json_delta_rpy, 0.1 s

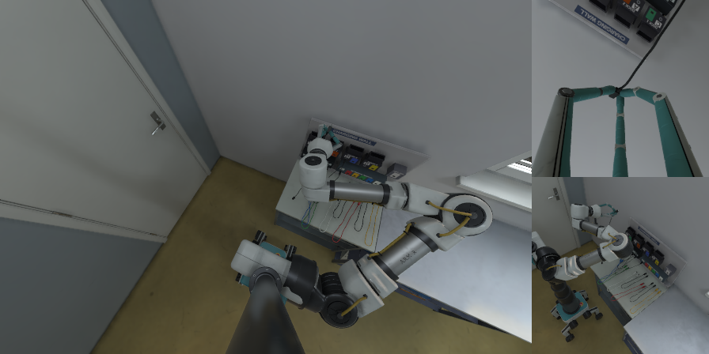R 570 -12 1361, 91 0 -41, 0 100 0, 4, tips 0 -17 197, 2 3 198, -4 2 200. Base. Camera 36 10 1942, 38 18 -91, 41 -91 -1

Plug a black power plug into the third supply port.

{"arm": {"position": {"x": 0.0, "y": 0.9, "z": 0.0}, "grip": 0.32}, "base": {"forward": -0.1, "left": 0.5, "turn_left": 0.0}}
